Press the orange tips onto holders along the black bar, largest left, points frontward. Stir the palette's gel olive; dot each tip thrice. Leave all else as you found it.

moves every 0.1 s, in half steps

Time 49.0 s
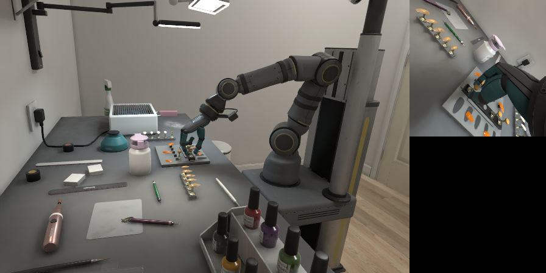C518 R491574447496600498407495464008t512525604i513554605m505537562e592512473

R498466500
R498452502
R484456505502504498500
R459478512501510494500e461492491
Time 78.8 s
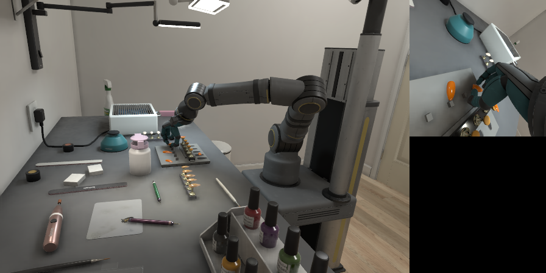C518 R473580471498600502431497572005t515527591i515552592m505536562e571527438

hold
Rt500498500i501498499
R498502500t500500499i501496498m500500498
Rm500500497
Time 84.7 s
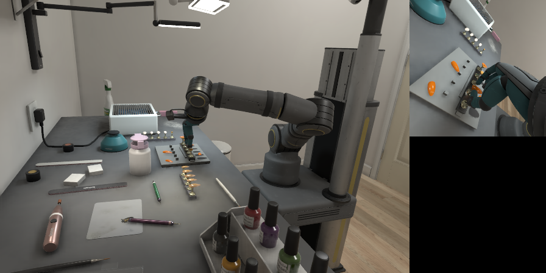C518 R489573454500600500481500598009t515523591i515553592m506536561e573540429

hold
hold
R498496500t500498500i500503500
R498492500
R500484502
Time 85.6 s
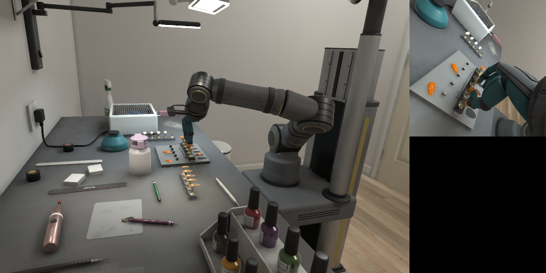C518 R488570454500600500474500597012t515522591i515557591m506536562e575538430

R485502489500426500500
R483502489500416502500
R481504490500412502500
R481504490500410502500
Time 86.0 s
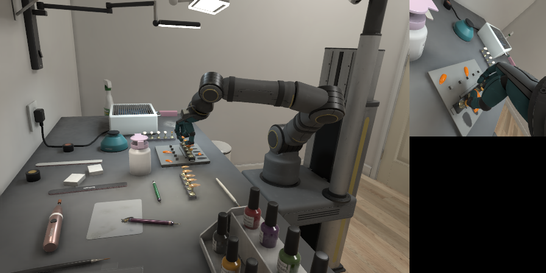C518 R486571452500600500436500576012t515522591i514557591m506536562e583532435

R481504488500410502500e532442565
R481504488500412502500
R481504488500412502500
R481504490500412502500
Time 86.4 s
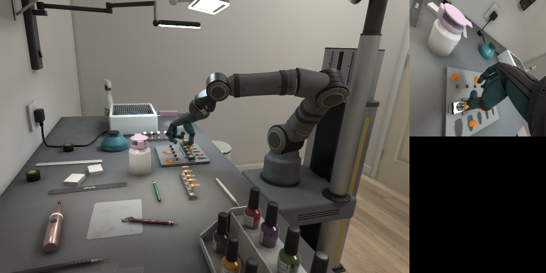C518 R483572450499600500407499536012t515522591i514557591m506536562e587522447

R481502490500412500500
R483504489500410500500
R481504490500410500500
R481506490498410502500
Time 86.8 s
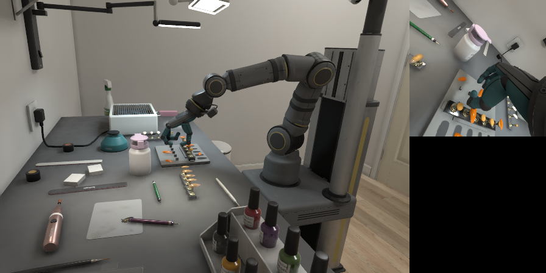C518 R480572448499600500401499486012t515522591i514557591m506536562e582511466

R479506490498412502500
R481506490498412500500
R481506490500412500500
R481504490500410500500
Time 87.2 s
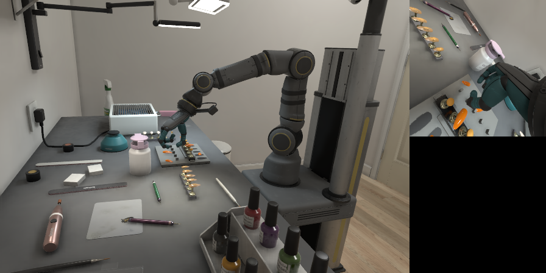C518 R477573446499600499419499441012t515522591i514557591m506536562e571508480

R481504488498410502500
R481504488498410502500
R481504488498410502500e399528559
R481504490498412500500
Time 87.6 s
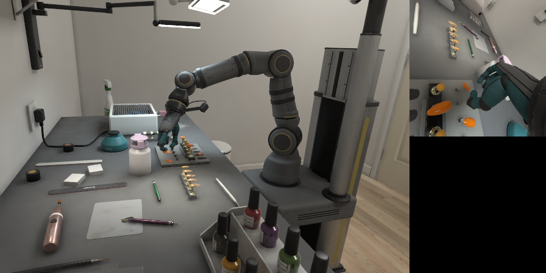C518 R474574443499600498459498409012t515522591i514557591m506536562e557511488

R479508492498414500500
R483516493498430500500
R488526495500450500500
R494524497500472500500
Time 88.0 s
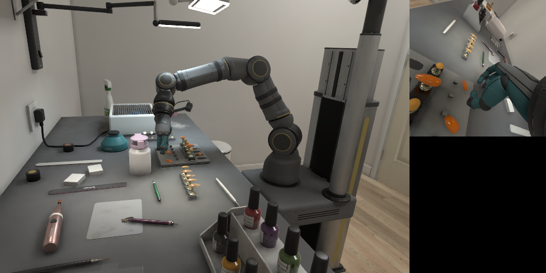C518 R472576442500600497500497400012t515522591i514557591m506536562e542518495

hold
hold
hold
hold
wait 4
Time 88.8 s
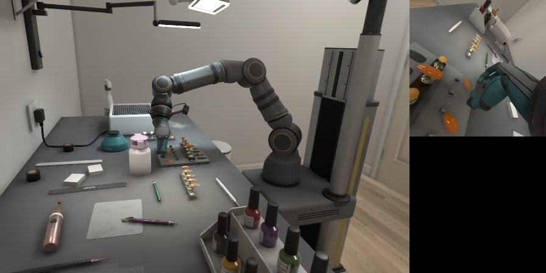C518 R471578442500600498505498400012t515522591i514557591m506536562e539519495

R514508499500498500500
R528518495
R528522495500496500500
R518520496
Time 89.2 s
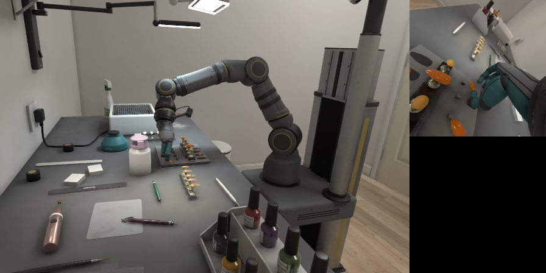C518 R474580441500600498506498400012t515522591i514557591m506536562e541518495

R506514499
R500510500
R498506500
R498504500
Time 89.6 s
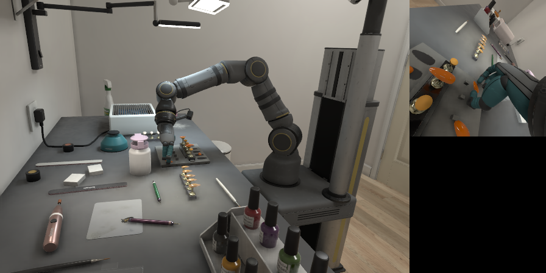C518 R475582441500600498507498400012t515522591i514557591m506536562e541518495

R500502500
R500502500
hold
hold
Rt500505500i500495500
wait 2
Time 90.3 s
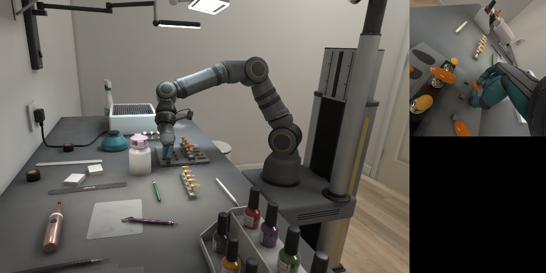C518 R475582441500600498507498400007t514525590i515553591m506536562e541518495

Ri500495500
hold
Ri500497500
Rt500502500
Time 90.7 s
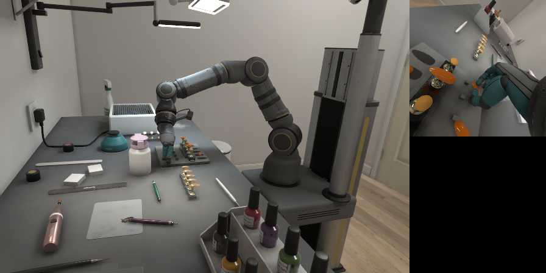C518 R475582441500600498507498400003t514527590i515549591m506536562e541518495

hold
Rt500499500
Rt500501499i500497499m499500499
Rt501502499m500500497
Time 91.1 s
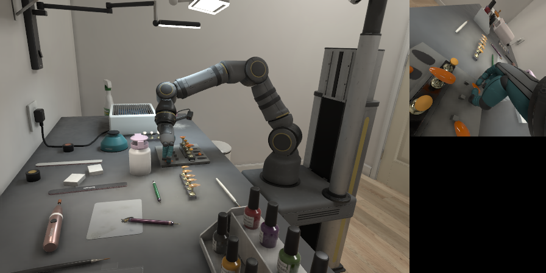C518 R475582441500600498507498400002t514528590i515548591m505536562e541518495

hold
Ri500497499m500500497
Rt500502499m500500497
hold
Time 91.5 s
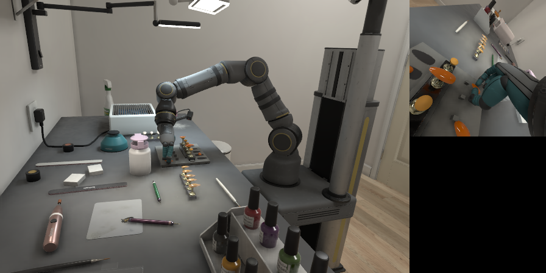C518 R475582441500600498507498400001t515528590i515548591m505536558e541518495

hold
R500498502t500503499m500501498
R500496502
R500494500
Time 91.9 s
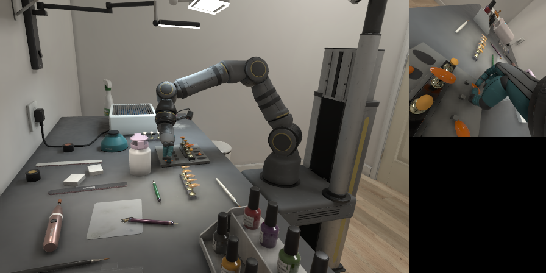C518 R475582441500600498507498400002t515528590i515548591m506537556e541518495

R498492500
R498490500
R498486500
R500470502
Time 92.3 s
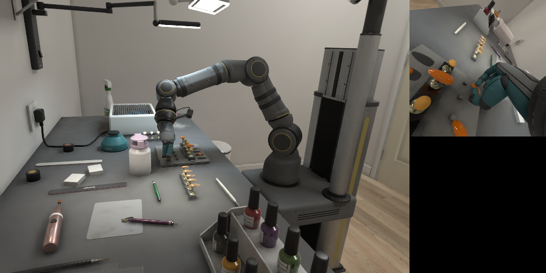C518 R475581441500600498507498400002t515528590i515548591m506537555e541518495

R502454504
R514450521500494500500
R524458538502488500500
R535474555502482500500
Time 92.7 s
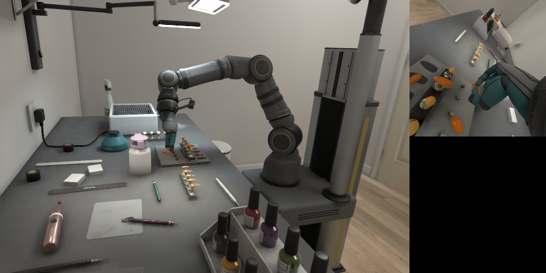C518 R477573445500600498511498401002t515528590i515548591m506537555e545516495

R538486563502480500500
R542494564502478500500
R542498564502480500500
R537498559504480500500
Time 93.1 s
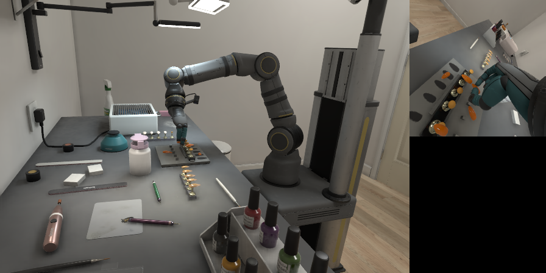C518 R484572455499600499522499402002t515528590i515548591m506537555e550514495

R531498549502484498500
R519498532502488498500
hold
R503500506
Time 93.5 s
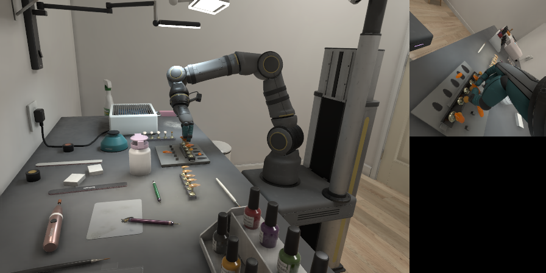C518 R487572460500600500528500404002t515528590i515548591m506537555e553513495

hold
R500500500
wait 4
R502504500494490499500
R504506500490480497500
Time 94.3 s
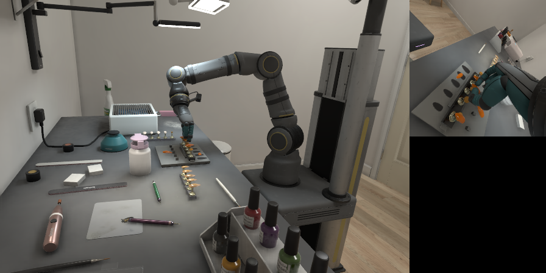C518 R488572460501600499530498405002t515528590i515548591m506537555e553513495

R504508500490480497500
R502508500
hold
R500504500
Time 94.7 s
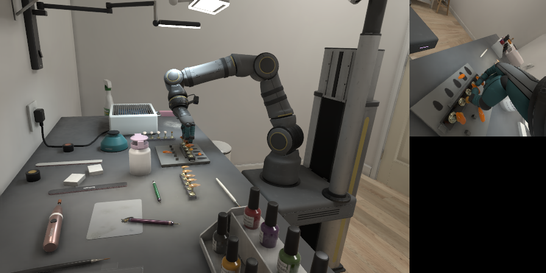C518 R488573460502600495537495407002t515528590i515548591m506537555e550514497

hold
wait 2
Rt499501500i500498499
R500500502t499500500i500499500
Rt500499500i500501500
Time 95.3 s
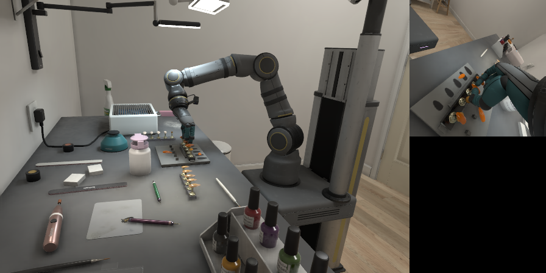C518 R488573460502600495537495407002t514528590i515547591m506537555e550514497

Rt501498500i500502500
Rt501497500i500503500
Ri499505500m500500503
Rm500499504
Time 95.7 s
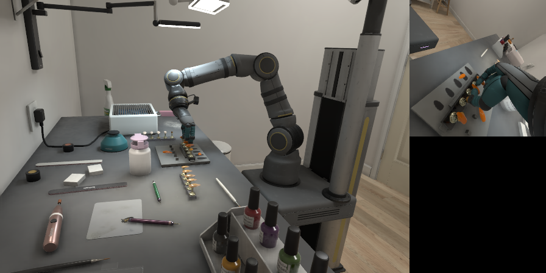C518 R488573460502600495537495407006t515526590i515550591m506537556e550514497

Rt499500500m500500505
Rm500500504
Rm500500503
hold
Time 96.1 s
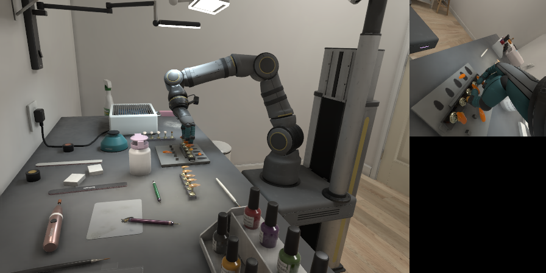C518 R488573460502600495537495407007t514526590i515553591m506537562e550514497

hold
R498496500t500497500i500502500
R498492500
R500484500i500502500
R496482500500502500500
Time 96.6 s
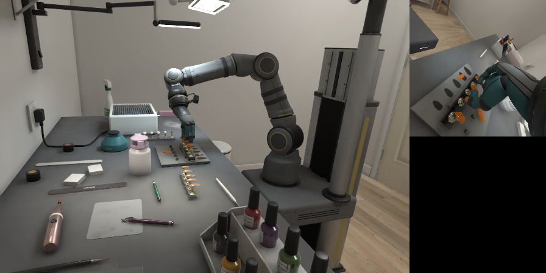C518 R488572460502600495537495407010t514523590i515555591m506537562e550514497

R476492498502510500500
R449508497502522500500
R419524495502534500500
R401534497502542502500
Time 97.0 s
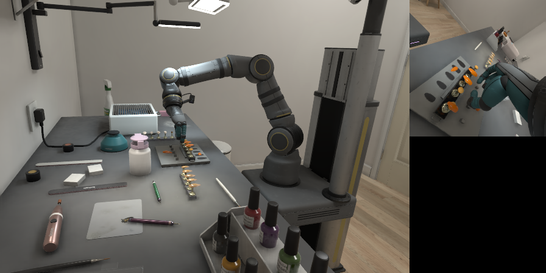C518 R480573460502600496525496403011t514523590i515555592m506537562e547516499

R405534496502542502500
R423528497502534502500
R452518498502522502500
hold
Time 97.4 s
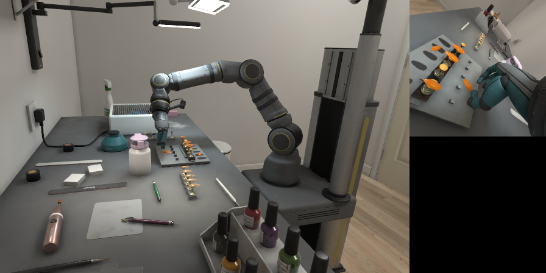C518 R468578459501600497508497400011t514523590i515555592m506537562e539521500

hold
hold
hold
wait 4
R514508497
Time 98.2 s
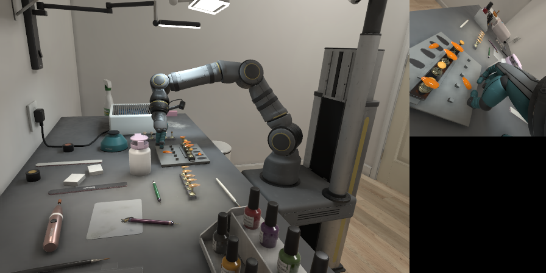C518 R468578459500600497507497400011t514523590i515555592m506537562e539521500

R526518496500498500500
R526522496
R516518497
R506514499
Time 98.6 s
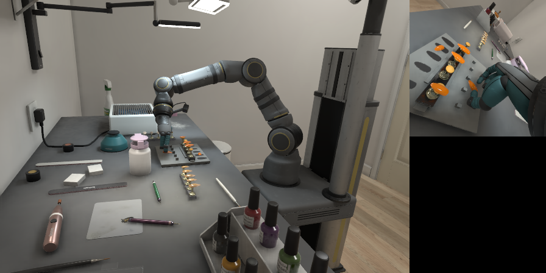C518 R471581459500600497508497400011t514523590i515555592m506537562e541519500

R502510500
R500508500
hold
hold
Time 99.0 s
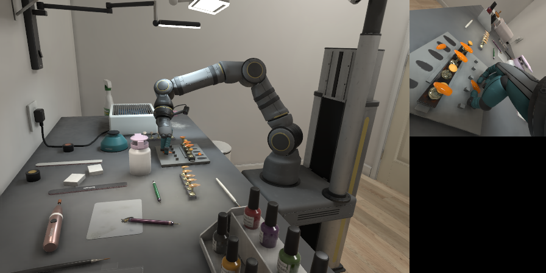C518 R471582459500600497508497400011t514523590i515555591m506537562e541519500

hold
Rt500502500i500498500
Rt500504500i500495500
hold
Rt500504500
hold
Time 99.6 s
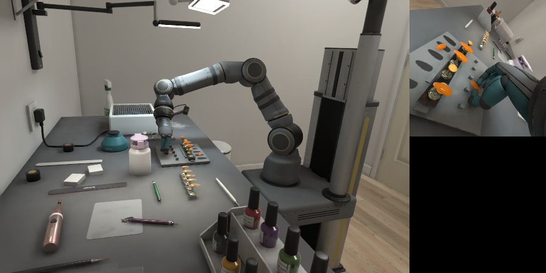C518 R471582458500600497508497400005t514526590i515551591m506537562e541519500

hold
Rt500499500i500498500
Rt500500499i500497499m500500498
Rm500500497
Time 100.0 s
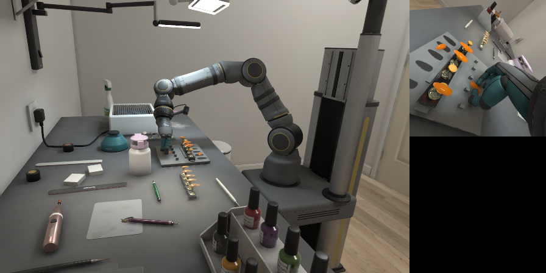C518 R471582458500600497508497400005t514526590i515551591m506537562e541519500

Rt501502499i501497499
Rm500500497
Rm500500497
Ri500497499
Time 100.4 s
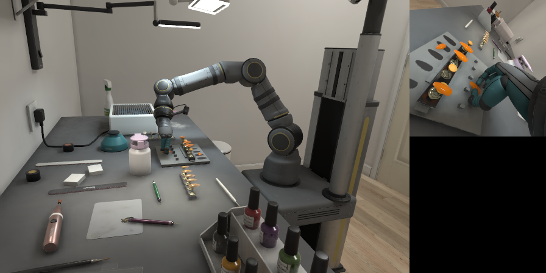C518 R471582458500600497508497400005t515526590i516550591m506537558e541519500

Rt500503499m500500498
hold
hold
hold
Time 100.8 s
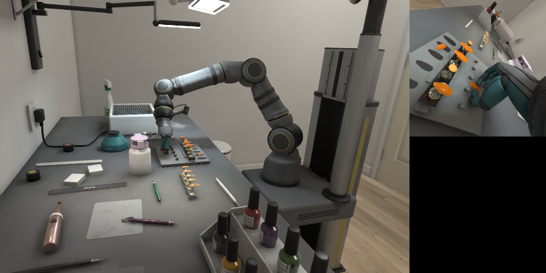C518 R471582458500600497508497400005t514526590i515550591m506537556e541519500

R500496500
R500494500
R500492500
R498490500
R498488500
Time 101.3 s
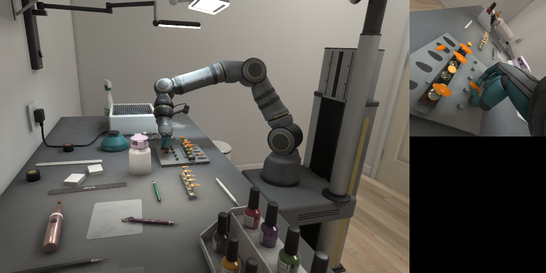C518 R471581458500600497508497400005t514526590i515550592m506537556e541519500

R498486500
R500476500
R502460500
R511450493500496500500
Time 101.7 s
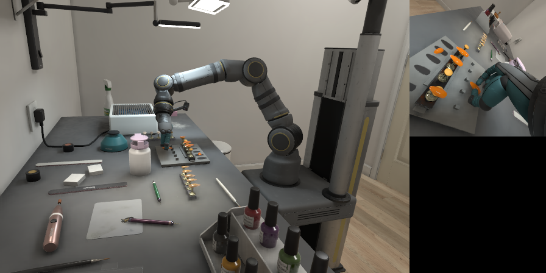C518 R471579458500600497508497400005t514526590i515550592m506537556e542519499

R529454483502492500500
R546468472502486500500
R559484465502482500500
R565494460502480500500
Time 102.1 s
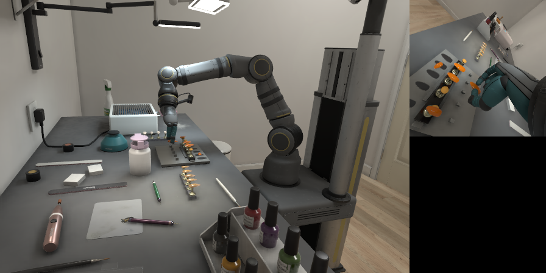C518 R476572456500600498513498401005t514526590i515550592m506537556e546516497

R566500458502480500500
R563500462502482500500
R555502467502484500500
R542500476502488498500
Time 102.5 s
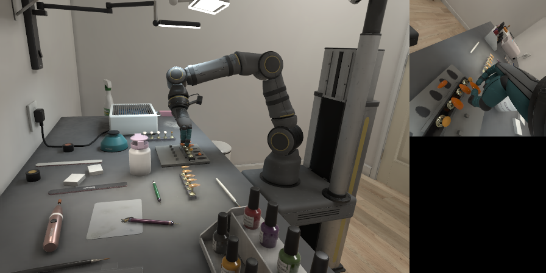C518 R486572449499600499523499403005t514526590i515550592m506537556e553512492

R525500484502492498500
hold
hold
hold
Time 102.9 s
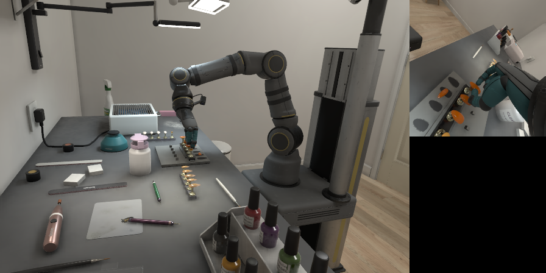C518 R491572447500600500528500404005t514526590i515550592m506537556e555511491

hold
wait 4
R500504500508500503500
R502508498517500507500
R502508498
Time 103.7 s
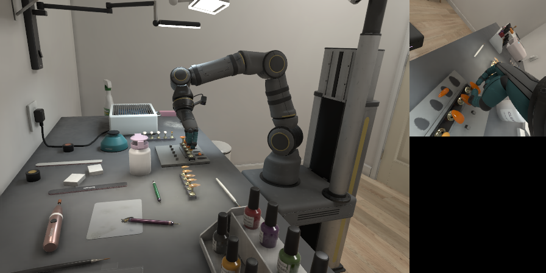C518 R491572447498600505528506404005t514526590i515550592m506537556e555511490

R502508498510500503500
R500506500
hold
hold
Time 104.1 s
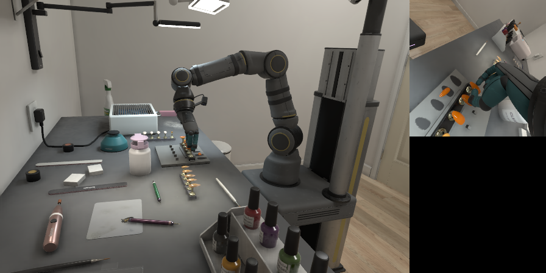C518 R491573447498600508527509404005t514526590i515550592m506537556e555511489

hold
Rt500502499
Rt500501500i500499500
Rt500499500i500501500
Rt500498500i500502500
Rt500497500i500503500
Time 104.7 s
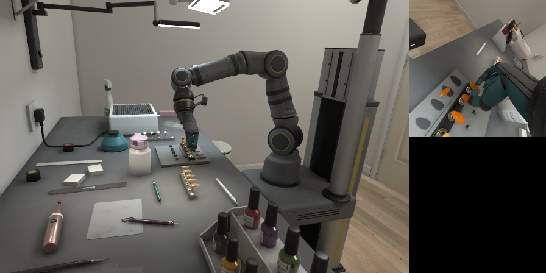C518 R491573447498600508527509404005t514526590i515550592m506537556e555511490

Rt500498500i499504500m500500502
Rm500500504
Rm500500505
Ri500501500m500500504
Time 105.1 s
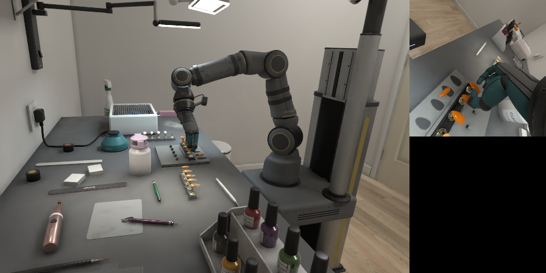C518 R491573447498600508528509404009t514523590i515554592m506536558e555511490

Rm500500503
hold
hold
R500496500t500497500i500504500
R500492500
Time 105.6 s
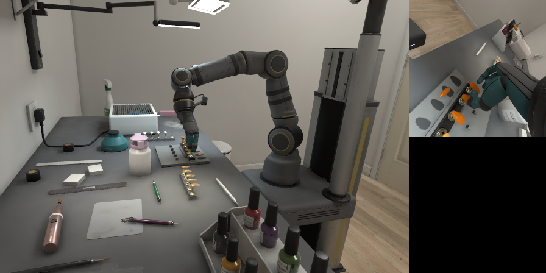C518 R491573447498600508528509404012t514522590i515556592m506536562e555511489

R500484500
R500480504
R504484520496506498500
R511492537490514499500
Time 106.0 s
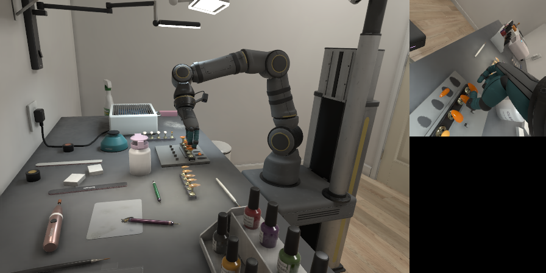C518 R491571447498600508527508404014t514521590i515559592m506536562e557511489

R519502558484524495500
R522508568480528496500
R519520558484522495500
R511526537490514499500
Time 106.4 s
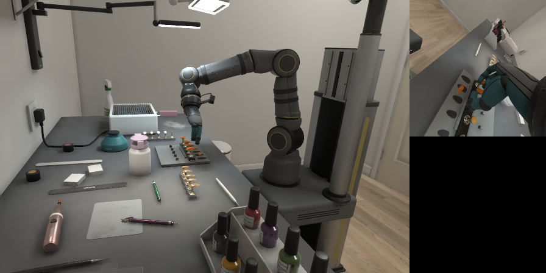C518 R495572457500600497513497401015t514521590i515559592m506536562e564509486

R505524516
hold
hold
hold
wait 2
